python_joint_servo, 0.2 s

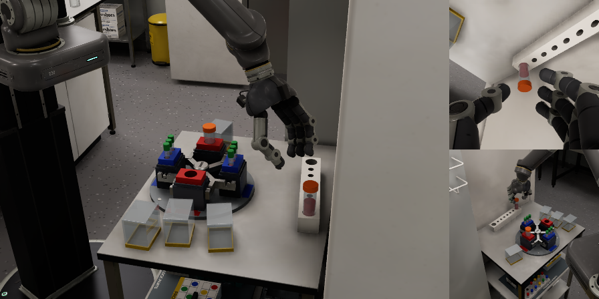R joints -2 45 19 94 -63 29 -27, 750 162 1015, 45 -2 -89, 17 98 6, 43, tips 0 -34 176, 30 31 178, 0 32 178, -30 32 178. Torso joints 886. Base. Camera 1343 -735 1637, -57 65 -50, 76 65 -2
arm.servo_j([-0.042, 0.788, 0.337, 1.644, -1.093, 0.513, -0.464])
arm.gripper.move(0.043)
arm.move_thumb(0.000, -0.034, 0.176)
arm.move_index(0.030, 0.031, 0.178)
arm.move_middle(0.000, 0.032, 0.178)
arm.move_ring(-0.030, 0.032, 0.178)
torso.move(0.886)
base.move(0.000, 0.000, 0.000)

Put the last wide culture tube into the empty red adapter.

arm.servo_j([0.109, 0.918, 0.516, 1.489, -1.109, 0.596, -0.790])
arm.move_index(0.030, 0.032, 0.178)
arm.move_middle(0.000, 0.033, 0.178)
